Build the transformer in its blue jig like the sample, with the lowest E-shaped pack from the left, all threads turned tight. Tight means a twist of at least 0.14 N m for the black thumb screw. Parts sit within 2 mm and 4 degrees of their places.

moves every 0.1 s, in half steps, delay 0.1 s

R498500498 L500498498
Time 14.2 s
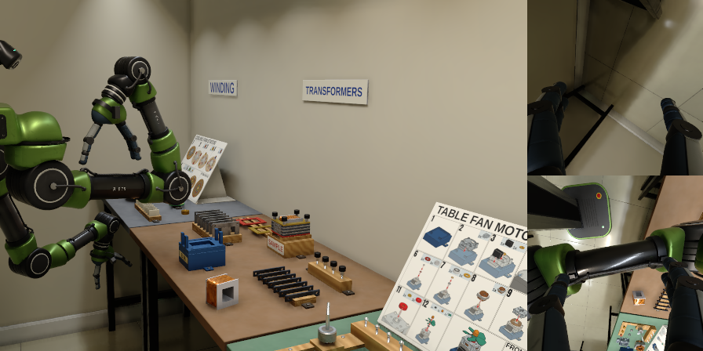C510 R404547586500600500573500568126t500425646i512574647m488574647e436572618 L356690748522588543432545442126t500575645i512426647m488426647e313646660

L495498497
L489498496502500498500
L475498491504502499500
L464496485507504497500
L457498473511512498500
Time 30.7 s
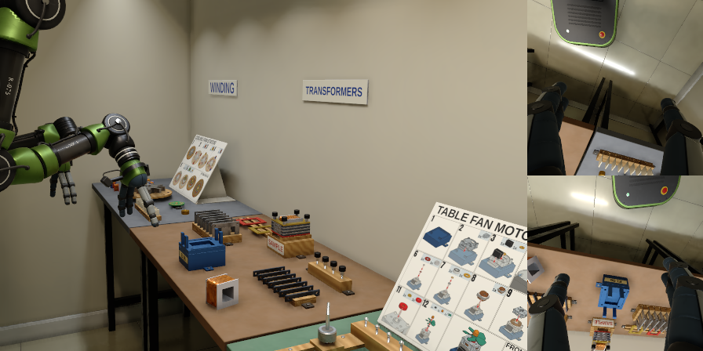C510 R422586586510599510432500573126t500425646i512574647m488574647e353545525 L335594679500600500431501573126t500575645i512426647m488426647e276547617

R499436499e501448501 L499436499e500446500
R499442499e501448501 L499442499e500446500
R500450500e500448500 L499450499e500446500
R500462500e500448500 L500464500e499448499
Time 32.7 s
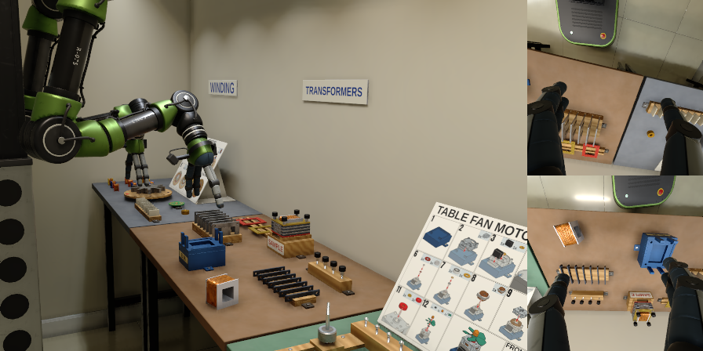C510 R471571575512599508446500584126t500425646i512574647m488574647e389530528 L401579682500600499446501584126t500575645i512426647m488426647e329532631

B551470469
B545473472
B538478477
B530483481
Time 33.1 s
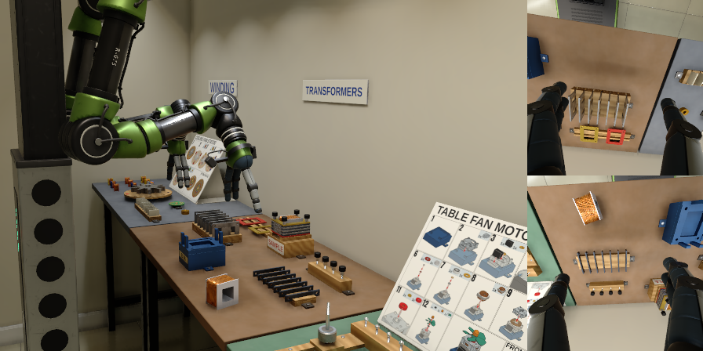C510 R495571566512599507454500589126t500425646i512574647m488574647e409530527 L435580679500600500454500589126t500575645i512426647m488426647e359532635

B521488487
R490496502 B511494493
hold
hold
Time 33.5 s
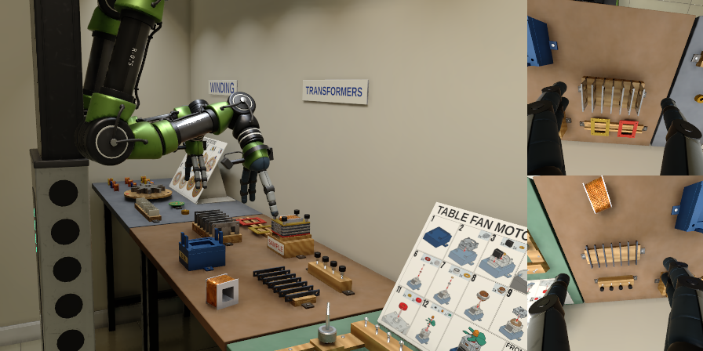C510 R502571562512599506457500590126t500425646i512574647m488574647e417529525 L447579677500600500457500590126t500575645i512426647m488426647e372532636

hold
hold
hold
hold
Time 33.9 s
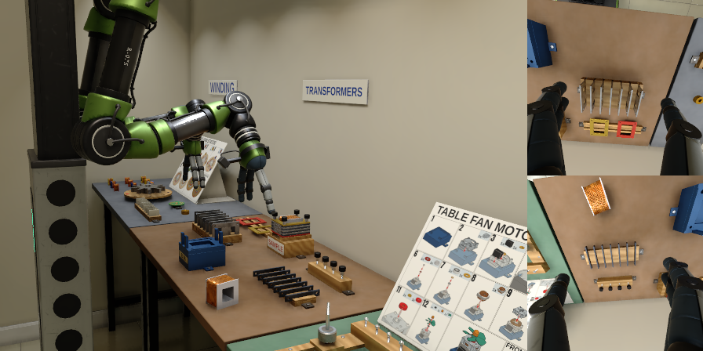C510 R501570563513599506457500590126t500425646i512574647m488574647e417530525 L445579677500600499456501590126t500575645i512426647m488426647e372532636

hold
hold
hold
R486512491499496502500t500504500i500496500m500496500 L503502508498492490500t500496500i500504500m500504500
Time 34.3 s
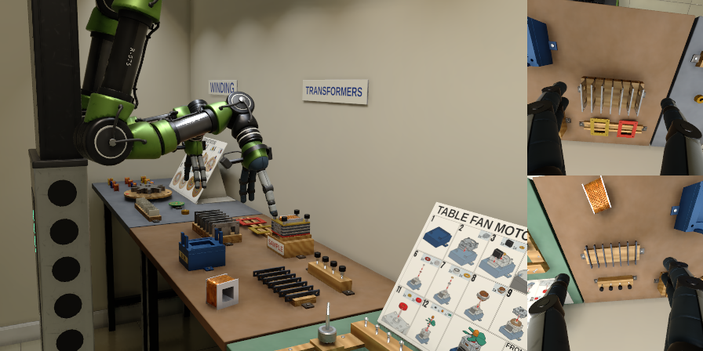C510 R502571562513599506457500590126t500425646i512574647m488574647e418530525 L446579677500600500456500590126t500575645i512426647m488426647e372532636

R478528481498494504500t500512500i500488500m500488500 L515508516493480479500t500488500i500512500m500512500
R460556463495488506500t500512500 L529516532486462460500t500488500i500512500m500512500
R446578450494482508500t500511499i500490499m500490499 L544522543479444448500t500489500i500511500m500511500
R430596438493476510500t500511500i500489500m500489500 L552528554473426440500t500489500i500511500m500511500
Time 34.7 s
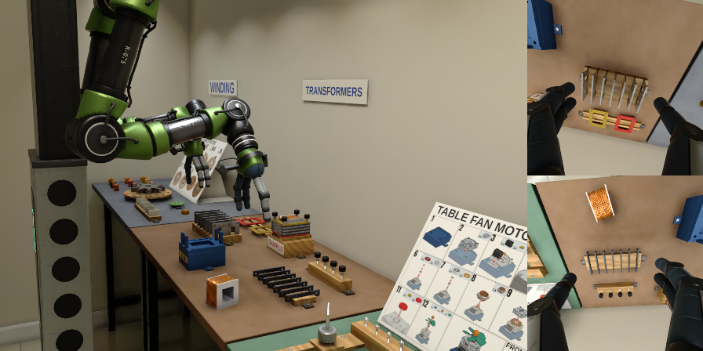C510 R497578558509599505451501587105t500438646i512561647m488561647e411527522 L451582681519598494443516580105t500562646i512439647m488439647e373532632

R424606432492474512500t500511500i500489500m500489500 L560530560469414441500t500496500i500503500m500503500
R425606435493476510500t500512500i500488500m500488500 L561532563464406445500t500484501i500512501m500512501
R433602441493478510500t500511500i500489500m500489500 L563532563461402452500t500496500i500503500m500503500
R450586456497484507500t500511500i500489500m500489500 L564530562457400459500t500488500i500510500m500510500
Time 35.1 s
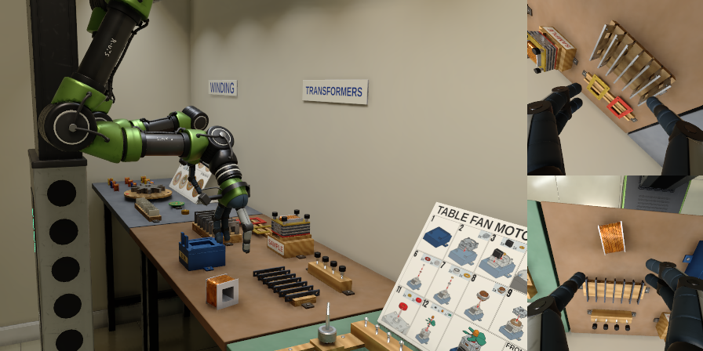C510 R484596547502600501439500580077t500452646i512547647m488547647e399520519 L462587691552585495422550537083t500549647i512449647m488449647e381533631

R469566472497490505500t500509500i500493500m500493500 L563530559455398465500t500504499i500499499m500499499
R485542486t500502500i500498500m500498500 L562530556451398472500
R494524495t500508499i500494499m500494499 L561530554451396477500
Rt500519496i500485498m500485498 L562530552449396482500i500498500m500498500
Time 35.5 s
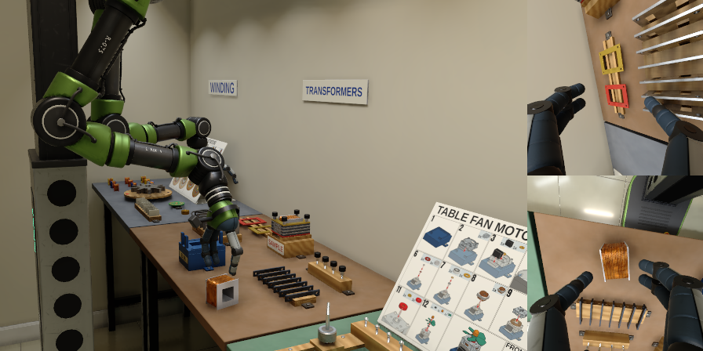C510 R480605543500600500436500577064t500459646i512541647m488541647e397519520 L472591700566575507426566483085t500552646i512450647m488450647e388534636

Rt500499500i500499500m500499500 L560532551447396486500
Rt500493501 L560540551443398490500
L558548550442398492500
L558554550440400496500
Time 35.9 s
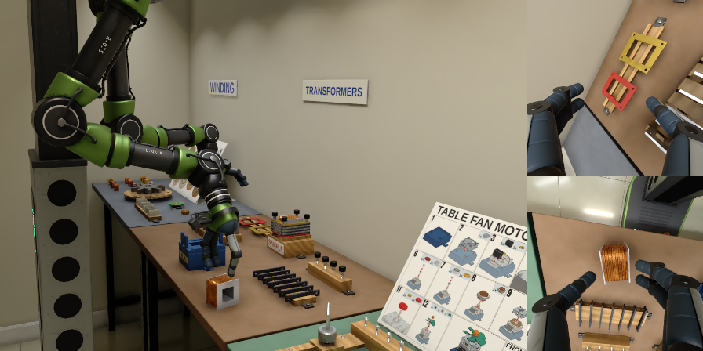C510 R480605543500600500436500577059t500461645i512538647m488538647e397519520 L483598710561575524465553423087t500553646i512448647m488448647e399535647

L556558549438402499500
L553560548437408501500
L548558543441416503500
L535554533453436502500
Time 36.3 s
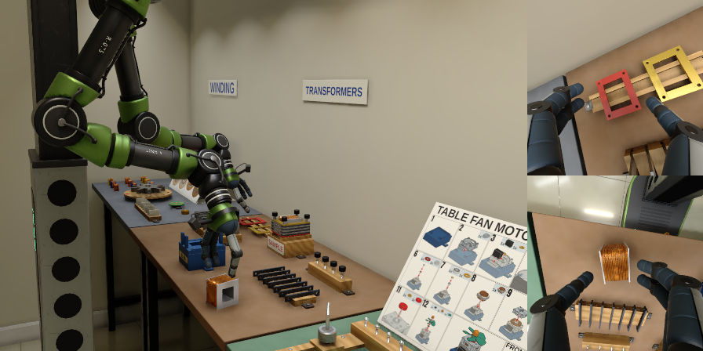C510 R480605543500600500436500577061t500460646i512539647m488539647e397519520 L493609719547585525514521403087t500553646i512448647m488448647e409532659

L524546520468456502500
L511534510482476500500
L505522504
L500510500
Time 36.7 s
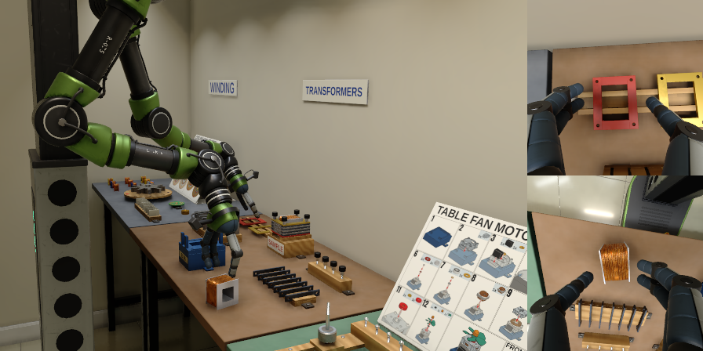C510 R480605543500600500436500577061t500460646i512539647m488539647e397519520 L496615721542588521533507406087t500553646i512448647m488448647e414530665

hold
hold
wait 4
R497498496
hold
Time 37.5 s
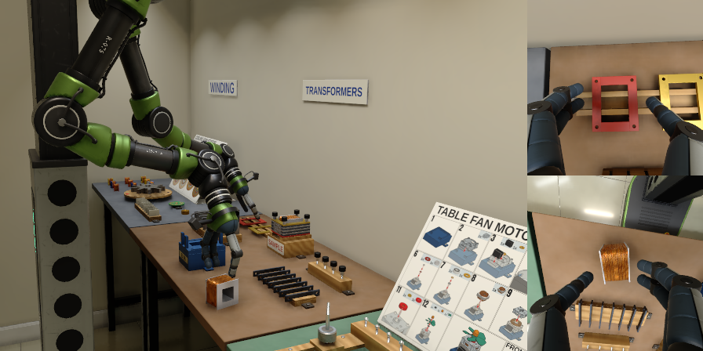C510 R480605543500600500436500577061t500460646i512539647m488539647e397519521 L496616721542588521533507406087t500553646i512448647m488448647e415530666

hold
hold
R498504499 L496500498
R498508499 L496504498
R500514500 L496512498
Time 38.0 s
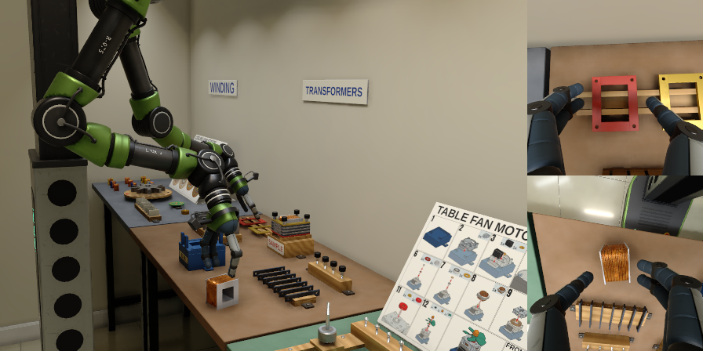C510 R480606543500600500436500577061t500460646i512539647m488539647e396519521 L496616721542588521533507406087t500553646i512448647m488448647e415530666

R500520500 L497520501
R500526500 L497526501
R500530500 L497528501
R498532499 L498526499
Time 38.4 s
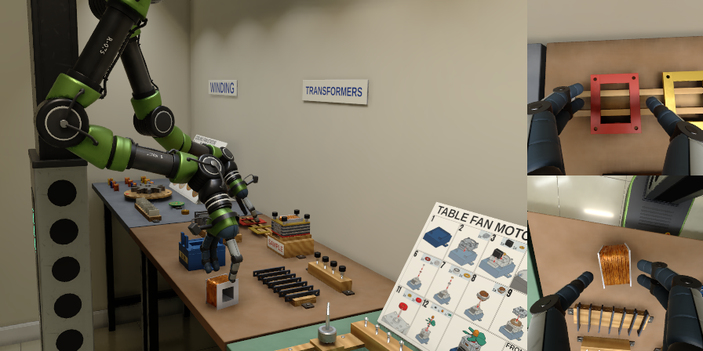C510 R480609543500600500436500577061t500460646i512539647m488539647e398520521 L495620721542588521533507406087t500553646i512448647m488448647e416529668

R498528499t500504500i500496500m500496500 L498522499t500496500i500504500m500504500
R498520499t500512500i500488500m500488500 L498514499t500495500i500505500m500505500
Rt500512500i500488500m500488500 L498508499
R498504499t500511500i500488500m500488500 Lt500495500i500505500m500505500
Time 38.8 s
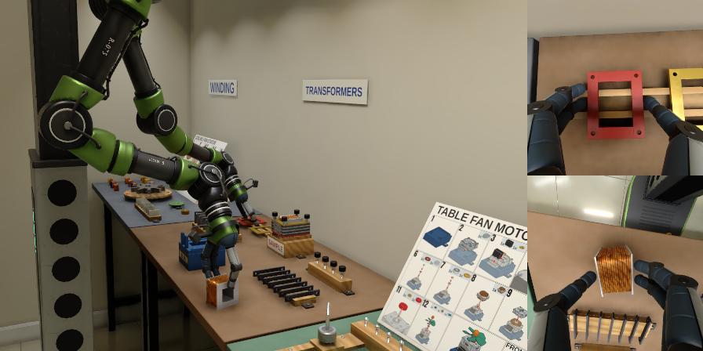C510 R480614543500600500436500577047t500467646i512532647m488532647e399521522 L495623722542588521533507406081t500550646i512452647m488452647e418528670

Rt500505498i500496499m500496499 Lt500498500i500501500m500501500
Rt500513496i500490497m500490497 Lt500490500i500506500m500507500
Rt500521492i500485495m500484495 Lt500482498i500512499m500513499
Ri500485496 Lt500476497i500517499m500518499
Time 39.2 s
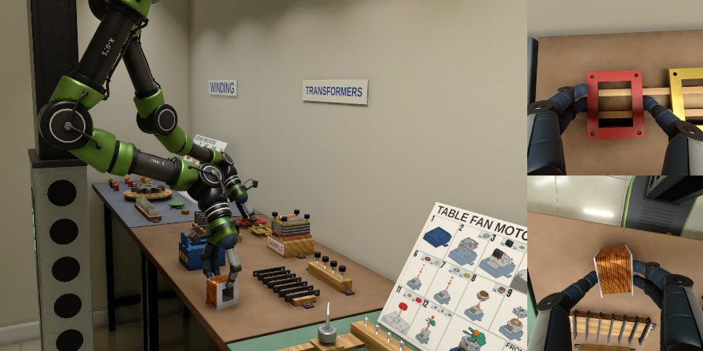C510 R480614543500600500436500577041t500471645i512529646m488529646e399521522 L495623722542588521533507406072t500546645i512458647m488454647e418528670

Rt500522493i500483496m500483496 Lt500481498i500511499m500517499
R498498499 Lt500484499m500515499
R498494499 Lt500489499i500508499m500512499
R498480499 L498500499t500492500i500505500m500510500
R498464499 L498498499t500494500i500504500m500508500
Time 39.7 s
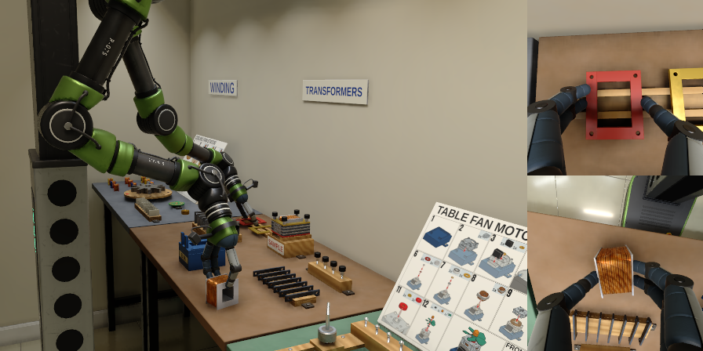C510 R480614543500600500436500577041t500471645i512529646m488529646e399521522 L495624722542588521533507406072t500545645i512458647m488454647e418528670

R500440500 L498490499t500495501i500502500m500507500
R498424499 L499480497t500496501m500507500
R498426499 L499460497t500494500i500503500m500509500
R498440499 L496444498t500491499i500504499m500511499
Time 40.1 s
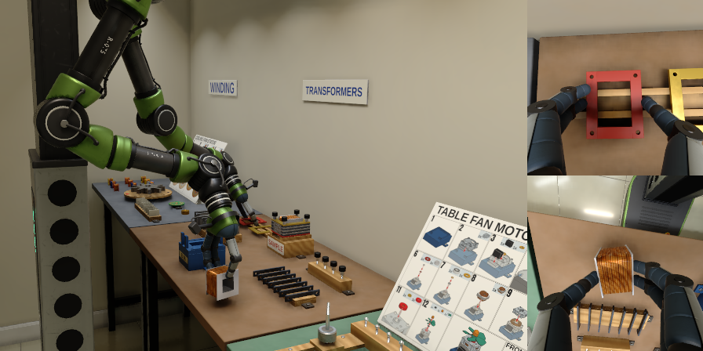C510 R480606544500600500436500577041t500471645i512530647m488530647e397520520 L495623722542588521533507406073t500546646i512458647m488453647e418528670

R497464496 L496440498t500488499i500507499m500513499
R499480497 L496448498
L500466500t500490500i500506500m500510500
R500496500 L500482500t500492500i500505500m500509500
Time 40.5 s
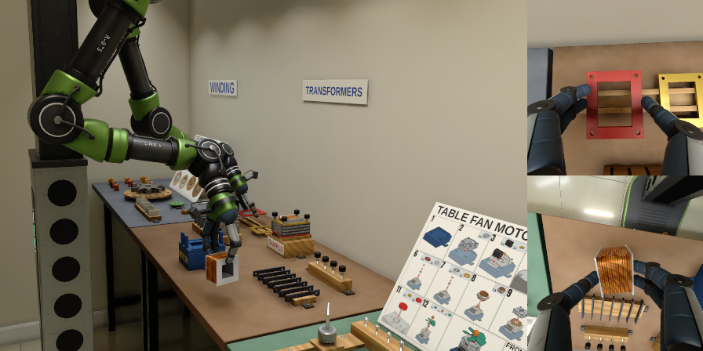C510 R480599543500600500436500577041t500471645i512530647m488530647e395518519 L495614721542588521533507406072t500545645i512458646m488454647e414530665

Li500504500m500508500
Rt500520494i500482495m500482495 Lt500493500m500510500
Lt500492500
Lm500510499
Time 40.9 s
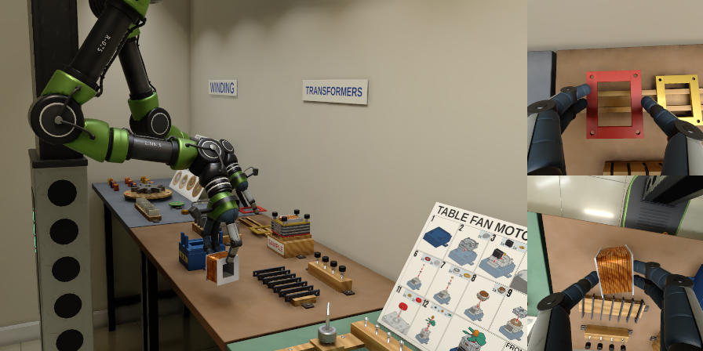C510 R481599544500600500436500577041t500471645i512530647m488530647e395518520 L495612722542588521533507406072t500546646i512458647m488454647e414531665

L494494488t500491499m500511499
L491488473i500505499
L482480445
L473468414t500492500i500504500m500509500
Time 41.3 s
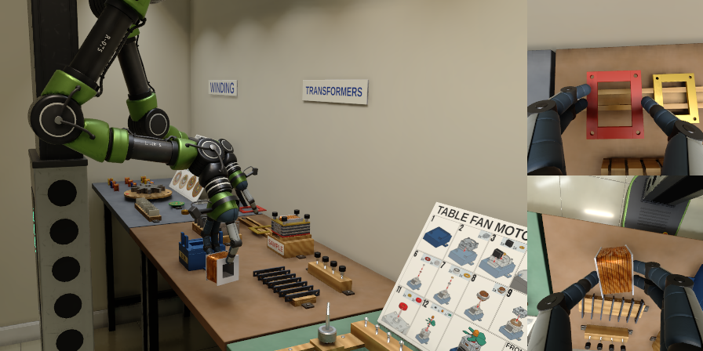C510 R480599544500600500436500577041t500471645i512530647m488530647e395518519 L494611718542588521533507406072t500546645i512459646m488454647e411532661

L463462387t500493500i500503500m500508500
L456458366t500495500m500507500
L452460355t500496500i500498500m500507500
L452466350t500497500i500497500m500506500
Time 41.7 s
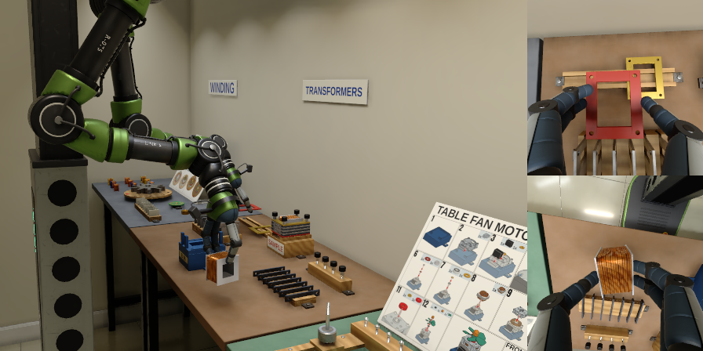C510 R480599543500600500436500577041t500471645i512530647m488530647e395518519 L489605701541588522533507406071t500545645i512462646m488453647e401535649

L453472349t500498500
L453476349i500498500m500505500
L451478348t500496500i500500501m500508499
L451480348t500494500i500502500m500510499
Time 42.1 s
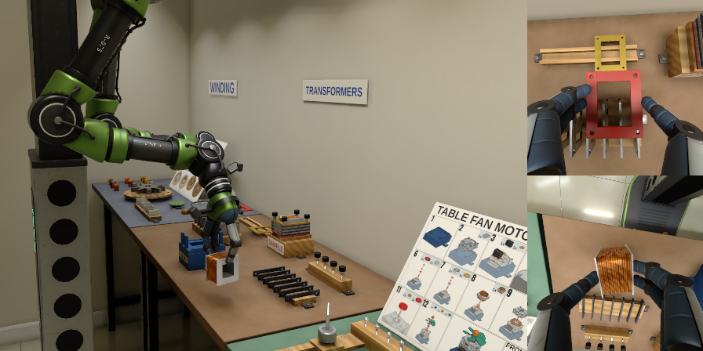C510 R480599543500600500436500577041t500471645i512530647m488530647e395518519 L481601675541588522533508406073t500546645i512459646m488453647e384534635

L451480348t500492500i500503500
L451480348m500508500
L452480350t500494500i500501500m500507500
L453480353t500496500i500499500m500507500
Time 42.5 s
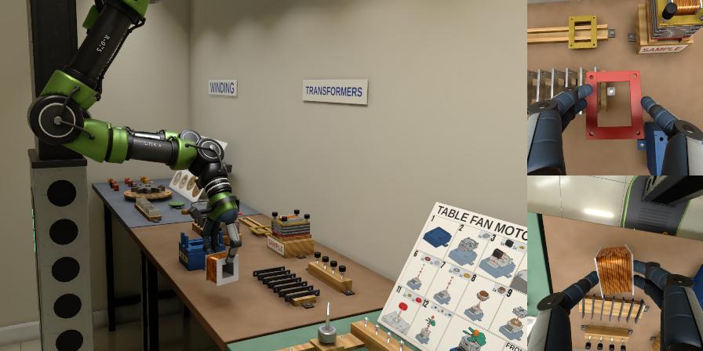C510 R480599543500600500436500577041t500471645i512530647m488530647e395518519 L473598650541588522533508406071t500545646i512461647m488453647e364529635

L454482356t500498500i500497500m500506500
L456484357
L460490367
L467502389t500495500i500501500m500509500
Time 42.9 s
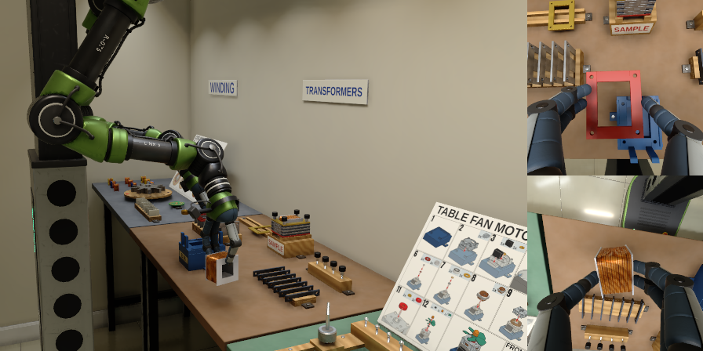C510 R480599543500600500436500577041t500471645i512530647m488530647e395518520 L466595626541588523533508406073t500546646i512459647m488453647e356526653

L475514419t500492500i500503500m500511500
L485526453i500504500
L491528478m500509500
L497522492t500494500i500501500m500508500
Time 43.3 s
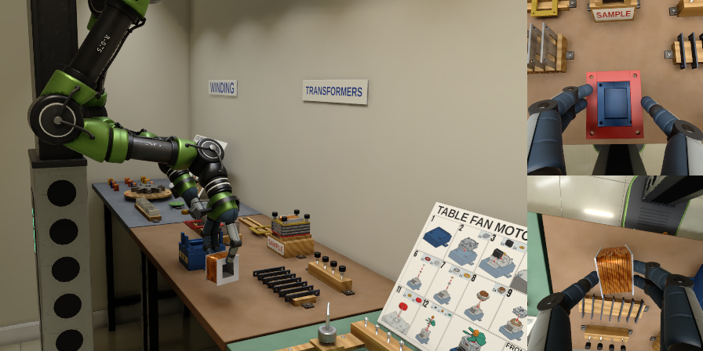C510 R480599543500600500436500577041t500471645i512530647m488530647e395518519 L462597613542588522533508406070t500545646i512462647m488453647e363527665

L497514496t500496500i500498500m500507500
Lt500497500i500497500m500506500
Li500497500
hold
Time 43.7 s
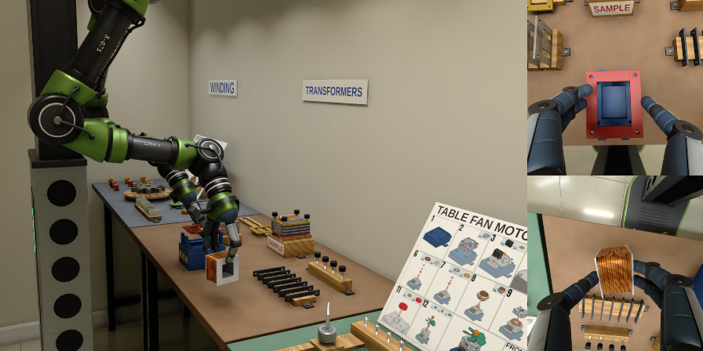C510 R480599543500600500436500577041t500471645i512530647m488530647e395518519 L462600613542588522533507406072t500545646i512460647m488453647e364527665

Lt500495500i500501500m500509500
Lt500493499i500503500m500511499
Lt500492499
Lm500509500
